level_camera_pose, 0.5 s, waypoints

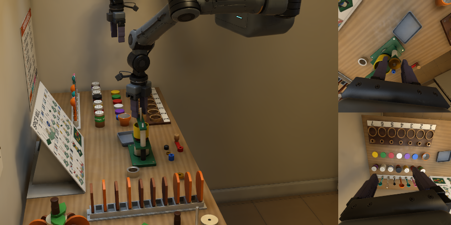R -234 524 2088, 0 100 0, 41 0 -91, 94. L -108 702 1612, 0 100 0, 62 0 78, 38. Base. Camera 868, 0 40 92, 100 -1 0
R441631772500600500541500409094 L473675653500600500562500578038 B500500500

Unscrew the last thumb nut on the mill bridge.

L473675653500600500598500480038
